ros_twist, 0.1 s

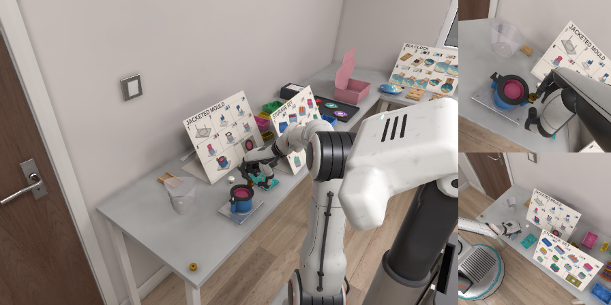R 464 -358 82, 0 0 -100, 100 -1 0, 15, tips 25 42 154, 24 94 157, 9 62 105, -14 57 93, -31 55 85. Base. Camera -31 475 879, 50 -66 -56, -80 -61 1

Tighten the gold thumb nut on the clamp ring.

twist: {linear: {x: 0.124, y: -0.004, z: 0.002}, angular: {x: 0.00, y: 0.00, z: 0.00}}
gripper: {position: 0.012}
thumb: {thumb_x: 0.000, thumb_y: 0.000, thumb_z: 0.000}
index: {index_x: -0.005, index_y: -0.010, index_z: -0.007}
middle: {middle_x: 0.000, middle_y: 0.000, middle_z: 0.000}
ring: {ring_x: 0.000, ring_y: 0.000, ring_z: 0.000}
little: {little_x: 0.000, little_y: 0.000, little_z: 0.000}
cmd_vel: {linear: {x: 0.000, y: 0.000}, angular: {z: 0.00}}
